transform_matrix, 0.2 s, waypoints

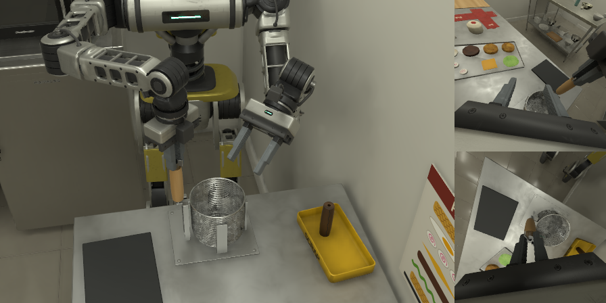R 521 -41 1092, 0 0 -100, -72 69 0, 14. L 562 104 1117, 59 -56 -58, -69 -73 0, 56. Camera 1418 -7 1891, -75 6 -65, 9 100 0
right matrix: -0.689 -0.725 0.004 0.521 -0.725 0.689 0.000 -0.041 -0.003 -0.003 -1.000 1.092; gripper: 0.014
left matrix: 0.425 -0.687 0.589 0.562 -0.399 -0.726 -0.560 0.104 0.812 0.003 -0.583 1.117; gripper: 0.056

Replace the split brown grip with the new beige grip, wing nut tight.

right matrix: -0.701 -0.713 0.004 0.521 -0.713 0.701 0.000 -0.041 -0.003 -0.003 -1.000 1.092; gripper: 0.007
